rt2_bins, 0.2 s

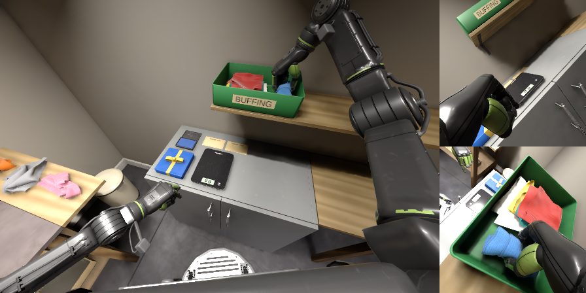R 577 -277 1179, -14 -27 -95, 35 89 -30, 4, tips 16 33 123, 16 60 124, 7 45 63, -10 43 56, -22 41 51. L 346 133 892, 34 -34 -88, -63 61 -48, 0, tips 21 -44 81, 17 -48 125, 6 -43 74, -10 -40 66, -22 -39 60. Base. Camera 102 -6 1443, 66 -5 -75, -8 -100 0

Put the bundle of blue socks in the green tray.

0 127 128 126 128 128 128 255 128 128 128 128 128 128 128 128 128 128 128 128 128 128 128 128 128 128 128 128 128 255 128 128 128 128 128 128 128 128 128 128 128 128 128 128 128 128 128 128
